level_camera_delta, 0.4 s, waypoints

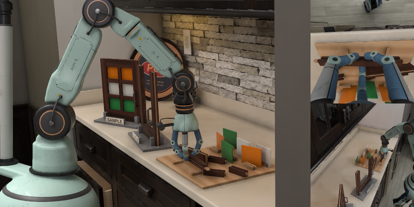R 75 551 1648, 0 100 0, 12 0 99, 20, tips 0 -17 145, 14 5 144, -18 11 146. Base. Camera 615, -1 22 98, 100 5 0

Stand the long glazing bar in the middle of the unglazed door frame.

R454433572482473460485t500502499i497501499m507496497 B500500500
